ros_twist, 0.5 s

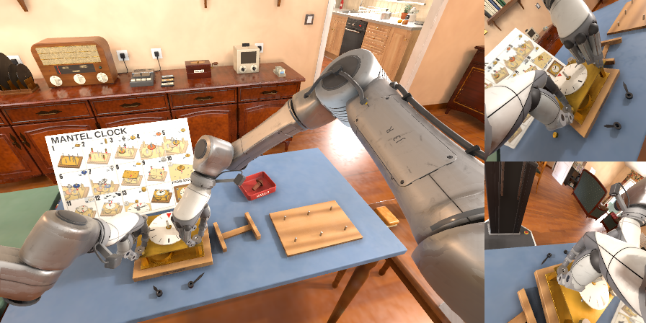R 532 -14 96, -2 1 -100, -65 76 2, 7, tips 16 34 133, 16 68 135, 7 47 73, -11 43 65. L 539 129 96, 3 0 -100, -84 54 -3, 8, tips 16 -33 134, 17 -67 135, 7 -48 73, -10 -44 65. Base. Camera 139 -23 638, 76 -23 -61, -28 -96 0

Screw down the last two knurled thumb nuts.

right_twist: {linear: {x: 0.001, y: 0.002, z: -0.001}, angular: {x: 0.01, y: 0.00, z: -2.12}}
right_gripper: {position: 0.000}
right_thumb: {thumb_x: 0.000, thumb_y: 0.000, thumb_z: 0.000}
right_index: {index_x: 0.000, index_y: 0.000, index_z: 0.000}
right_middle: {middle_x: 0.000, middle_y: 0.002, middle_z: -0.009}
right_ring: {ring_x: 0.000, ring_y: 0.002, ring_z: -0.006}
left_twist: {linear: {x: -0.002, y: 0.000, z: -0.001}, angular: {x: 0.00, y: 0.00, z: -2.15}}
left_gripper: {position: 0.000}
left_thumb: {thumb_x: 0.000, thumb_y: -0.002, thumb_z: -0.001}
left_index: {index_x: 0.000, index_y: 0.000, index_z: 0.000}
left_middle: {middle_x: 0.000, middle_y: 0.000, middle_z: -0.008}
left_ring: {ring_x: 0.000, ring_y: -0.003, ring_z: -0.006}
cmd_vel: {linear: {x: 0.000, y: 0.000}, angular: {z: 0.000}}
